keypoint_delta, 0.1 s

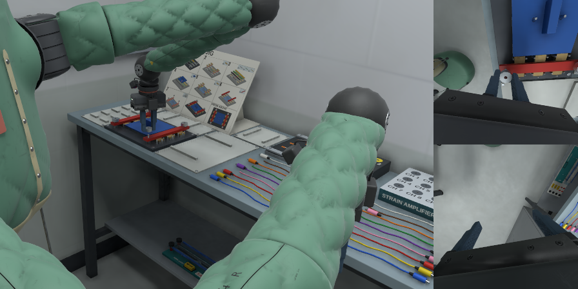R 209 428 637, 0 100 0, 19 0 98, 110. L -204 606 1543, 0 100 0, 87 0 49, 25. Base. Camera 1500, 2 39 92, 100 -5 0

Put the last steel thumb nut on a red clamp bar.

R500499500 L500505500489499493511499505 B500500500
